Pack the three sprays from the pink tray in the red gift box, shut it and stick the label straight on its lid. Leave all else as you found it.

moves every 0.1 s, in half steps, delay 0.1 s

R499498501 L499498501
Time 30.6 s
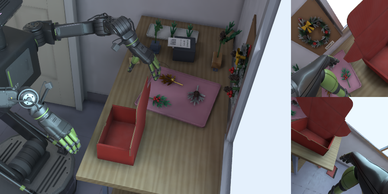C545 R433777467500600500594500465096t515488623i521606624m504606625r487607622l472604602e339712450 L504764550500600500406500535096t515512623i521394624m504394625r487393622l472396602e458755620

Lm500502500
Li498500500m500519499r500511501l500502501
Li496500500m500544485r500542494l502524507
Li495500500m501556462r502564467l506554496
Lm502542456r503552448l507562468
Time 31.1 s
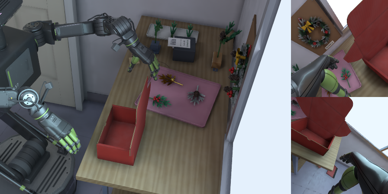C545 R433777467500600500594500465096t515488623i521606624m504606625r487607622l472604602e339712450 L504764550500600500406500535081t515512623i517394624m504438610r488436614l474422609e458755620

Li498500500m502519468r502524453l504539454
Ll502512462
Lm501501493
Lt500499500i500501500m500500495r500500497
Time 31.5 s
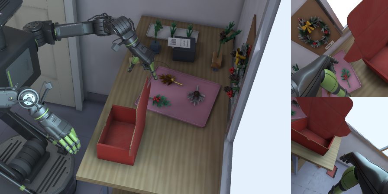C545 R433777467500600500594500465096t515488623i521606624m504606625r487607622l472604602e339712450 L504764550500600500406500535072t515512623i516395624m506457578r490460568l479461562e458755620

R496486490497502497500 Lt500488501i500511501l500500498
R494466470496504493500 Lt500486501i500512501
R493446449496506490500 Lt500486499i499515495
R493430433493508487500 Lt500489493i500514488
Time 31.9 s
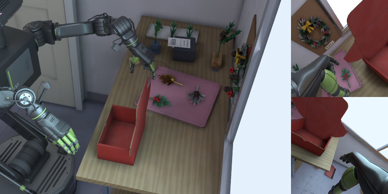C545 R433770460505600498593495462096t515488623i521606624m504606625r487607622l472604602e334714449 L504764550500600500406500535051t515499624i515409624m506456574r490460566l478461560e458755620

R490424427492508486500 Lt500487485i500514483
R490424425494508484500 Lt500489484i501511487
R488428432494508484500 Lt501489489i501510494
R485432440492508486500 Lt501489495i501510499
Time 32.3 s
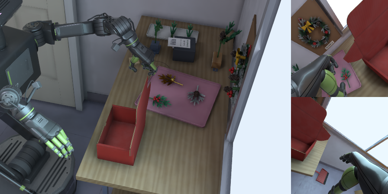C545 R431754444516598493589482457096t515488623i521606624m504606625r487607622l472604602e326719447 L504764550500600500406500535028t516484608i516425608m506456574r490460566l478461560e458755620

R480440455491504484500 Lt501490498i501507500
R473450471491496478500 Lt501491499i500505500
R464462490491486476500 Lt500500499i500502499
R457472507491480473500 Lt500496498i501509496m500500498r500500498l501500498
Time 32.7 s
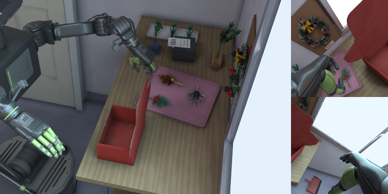C545 R425742437534593488586463464096t515488623i521606624m504606625r487607622l472604602e317729443 L504764550500600500406500535014t517474606i517433607m506457574r490460566l478461560e458755620

R456480517491480473500 Lt500501500i500502500m500500501r501500500l501500500
R457486524492480474500 Lt501498501m500500501r500500501
R461488528492478477500 Lt501499500i500501501m500500501r500500501
R465488527492478477500e576664467 Lt501490497i502510496m500500497r500499498l500500498
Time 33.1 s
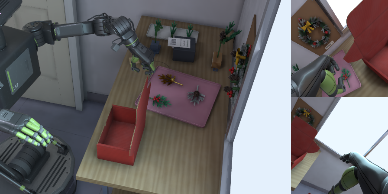C545 R417739441552584489582447478096t515488623i521606624m504606625r487607622l472604602e316760434 L504764549500600500406500535011t517472606i518436607m506457574r490460566l479461560e458755620

R465490524492482480500e581636485 Lt500498499i500502499m500500499r500500499l500500499
R464494520495486483500e561596501 Lt500501501i499496501m500500501r500500501l500500501
R468490519496486484500 Ll500500501
R480494511497492491500 Lr500500501
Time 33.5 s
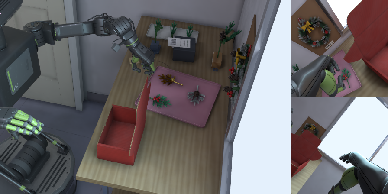C545 R411737445567574493574433492096t515488623i521606624m504606625r487607622l472604602e331784433 L504764550500600500406500535010t518471606i518435607m506457574r490460566l479461560e458755620

hold
hold
R499498501
hold
hold
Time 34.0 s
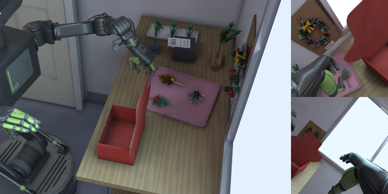C545 R410737445566574493574433492096t515488623i521606624m504606625r487607622l472604602e331785433 L504764549500600500406500535010t518471606i517435607m506457574r490460566l479461560e458755620

R497496506 L498496504
L497496506
R497494506 L497496506
hold
hold
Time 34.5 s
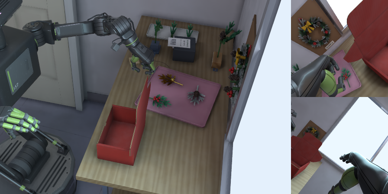C545 R410737446566574493574433492096t515488623i521606624m504606625r487607622l472604602e331784433 L504764550500600500406500535010t518471606i517435607m506457574r490460566l479461560e458755621

hold
B502500499
B512502497
B527506493
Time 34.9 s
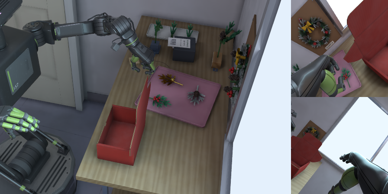C545 R411736445567574493573433491096t515488623i521606624m504606625r487607622l472604602e332784433 L505762549501600500406501535010t518471606i517435607m506457574r490460566l479461560e460755620

B540508489
B547509486
B549510486
B544509488
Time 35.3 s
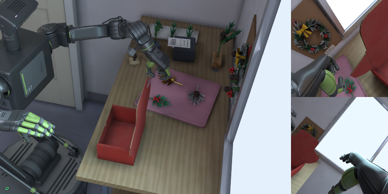C545 R429737439566575490574433488096t515488623i521606624m504606625r487607622l472604602e347784430 L528764538500600500408500539010t518471606i517435607m506457574r490460566l479461560e482755612

R493496504499498499500 B533506490
B519503494
hold
hold
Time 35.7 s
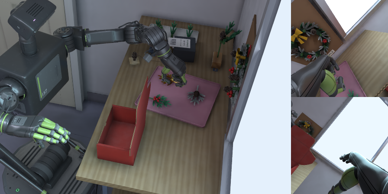C545 R434737436566574489573433488096t515488623i521606624m504606625r487607622l472604602e355785429 L534764534500600500409500540010t518471606i517435607m506457574r490460566l479461560e493755608

hold
hold
hold
hold
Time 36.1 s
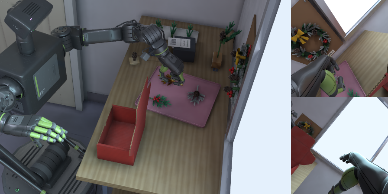C545 R433737436566574489573433488096t515488623i521606624m504606625r487607622l472604602e354785429 L533764535500600500408500540010t518471606i517435607m506457574r490460566l479461560e492755608

hold
hold
L478500523500490500500
L460504545500480500500
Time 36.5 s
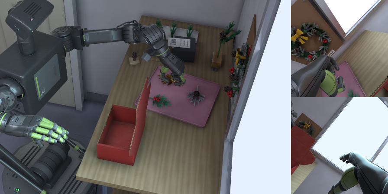C545 R433737436566574489573433488096t515488623i521606624m504606625r487607622l472604602e354785429 L532764536500600500407500538010t518471606i517435607m506457574r490460566l479461560e492755610

L444506566500472500500e494498558
L432508577500468500500e484478577
L425508581500464500500e477462578
L423508582501464501500e470454574
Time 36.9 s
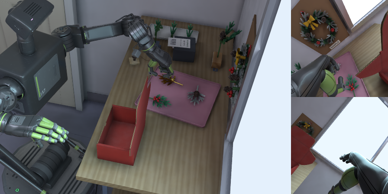C545 R433737437566574489573433488096t515488623i521606624m504606625r487607622l472604602e354785429 L518766552501600499401501515010t518471606i517435607m506457574r490460566l479461560e489752625

L425508581501464501500e466454570
L428510581500464503500e461454566
L433510578500464503500e458456561
L442512576501464501500e458460552
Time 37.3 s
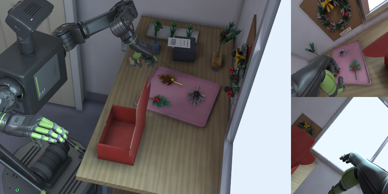C545 R433737437566574489573433488096t515488623i521606624m504606625r487607622l472604602e354785429 L502768569501600499401501488010t518471606i517435607m506457574r490460566l479461560e481742640

L462514568501464501500e463470543
L488518558500462503500e470478533
L517522547500462503500e478482520
L541526538501464501500e487484509
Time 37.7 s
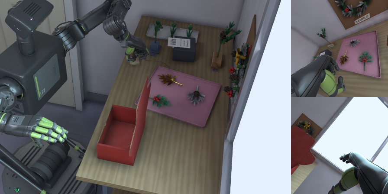C545 R433737437566574489573433488096t515488623i521606624m504606625r487607622l472604602e354785429 L500774583500600499410500457010t518471606i517435607m506457574r490460566l479461560e474737648

L567528528501466501500e493480495
L587532520501464501500e501472480
L597532516501464499500e511478468
L601532515501464499500e523494460
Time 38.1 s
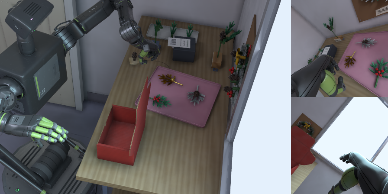C545 R433737437566574489573433488096t515488623i521606624m504606625r487607622l472604602e354785429 L516780587500600500423500437010t518471606i517435607m506457574r490460566l479461560e474732644

L603534517501464499500e530508453
L601536515500464497500e533512447
L591540513500466497500
L580548510499468499500
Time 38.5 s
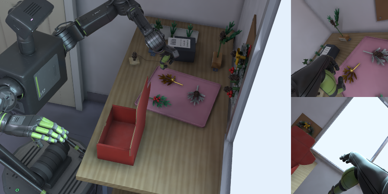C545 R433737437566574489573433488096t515488623i521606624m504606625r487607622l472604602e354785429 L538788590500600500443500418010t518471606i517435607m506457574r490460566l479461560e481735633

L561564509500478500500
L541576506501490499500
L520574504
L506562500499500499500
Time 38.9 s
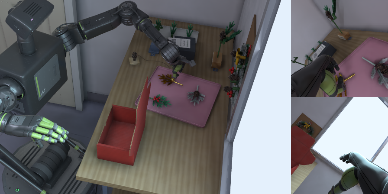C545 R434737437566574489573433488096t515488623i521606624m504606625r487607622l472604602e354785429 L548805591499600501452500412010t518471606i517435607m506457574r490460566l479461560e486743626

L500534500
hold
R499498501 L497498500
hold
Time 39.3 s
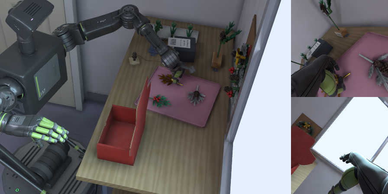C545 R433737437566574489573433488096t515488623i521606624m504606625r487607622l472604602e354785429 L548808591500600500452500412010t518471606i517435607m506457574r490460566l479461560e487745626

hold
hold
L518482513500510500500
L539466524500520500500
L555454533500528500500
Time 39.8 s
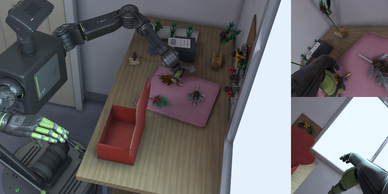C545 R434737436566574489573433488096t515488623i521606624m504606625r487607622l472604602e354785429 L552804593500600500445500416010t518471606i517435607m506457574r490460566l479461560e486744628

L566450539499534499500
L564458539499536499500
L555474533500534500500
L543506526501524499500
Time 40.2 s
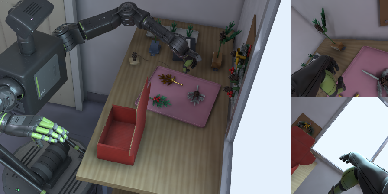C545 R433737437566574489573433488096t515488623i521606624m504606625r487607622l472604602e354785429 L566796601499600500426499433010t518471606i517435607m506457574r490460566l479461560e486744630

L529538517500512497500
L514556509e506522500
L504554504e504516499
L499534501
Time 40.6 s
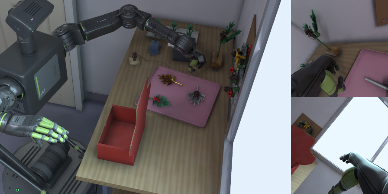C545 R434737437566574489573433488096t515488623i521606624m504606625r487607622l472604602e354785429 L570805604500600500422500437010t518471606i517435607m506457574r490460566l479461560e487749630

hold
hold
hold
hold
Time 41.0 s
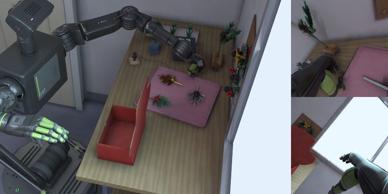C545 R434737437566574489573433488096t515488623i521606624m504606625r487607622l472604602e354785429 L570808603500600500422500437010t518471606i517435607m506457574r490460566l479461560e487749630

hold
L499498499
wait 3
L474490510500494500500
L448482521500488500500
